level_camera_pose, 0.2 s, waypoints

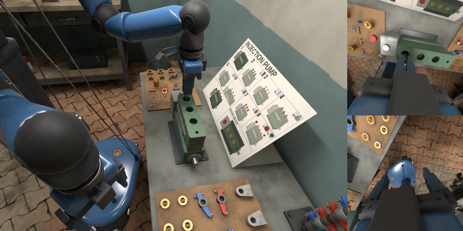R -136 409 123, 0 100 0, -56 0 -83, 94. L 57 389 471, 0 100 0, 17 0 -99, 8. Base. Camera 590, 2 74 67, 100 -3 0
R466602281500600500444500417094 L514597368500600500517500401008 B500500500

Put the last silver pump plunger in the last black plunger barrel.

L514601368501600500517500401007
